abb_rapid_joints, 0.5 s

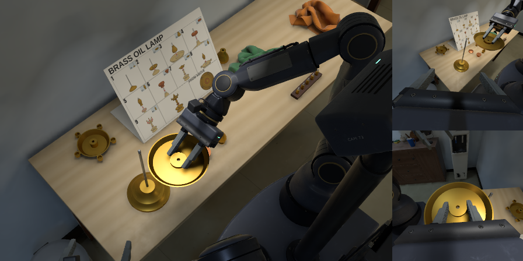R joints -18 18 14 115 42 37 88, 345 100 296, -1 80 -60, 100 2 0, 43. L joints 40 -10 -24 108 40 89 59, 286 388 337, 58 -61 -54, -72 -69 0, 110. Torso joints 499. Base. Camera -48 428 1199, 39 -39 -84, -70 -71 0
T_ROB_R: MoveAbsJ [-18.3,18.5,14.5,114.9,42.2,37.1,88.2], vmax, fine, tool0;
T_ROB_R: g_MoveTo 43.0;
T_ROB_L: MoveAbsJ [40.4,-9.9,-23.7,107.6,39.9,88.8,59.4], vmax, fine, tool0;
T_ROB_L: g_MoveTo 110.0;
Set_torso [498.6];
Set_base [0.0,0.0,0.0];

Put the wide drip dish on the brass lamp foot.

T_ROB_R: MoveAbsJ [-19.8,27.7,12.2,102.8,38.5,39.6,90.9], vmax, fine, tool0;
T_ROB_R: g_MoveTo 33.0;
Set_base [0.0,0.1,0.0];
